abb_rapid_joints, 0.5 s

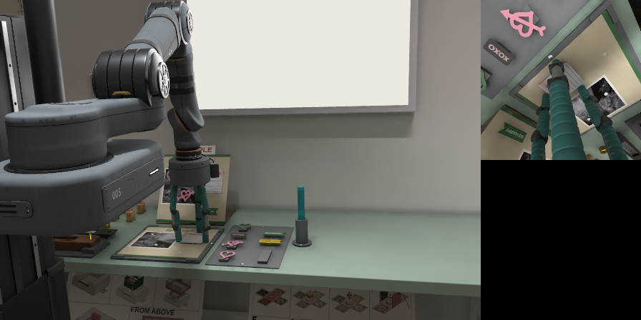R joints -70 -26 61 105 -4 15 92, 74 506 16, 0 1 -100, 1 -100 -1, 65. Torso joints 811. Base. Camera 497 -640 463, -24 95 -21, 97 24 -5
MoveAbsJ [-70.2,-26.1,61.3,105.2,-4.1,15.0,92.2], vmax, fine, tool0;
g_MoveTo 65.3;
Set_torso [810.5];
Set_base [0.0,0.0,0.0];

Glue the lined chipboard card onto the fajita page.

MoveAbsJ [-70.2,-26.1,60.9,105.4,-4.2,15.2,92.1], vmax, fine, tool0;
g_MoveTo 79.5;
Set_base [0.1,0.0,0.0];
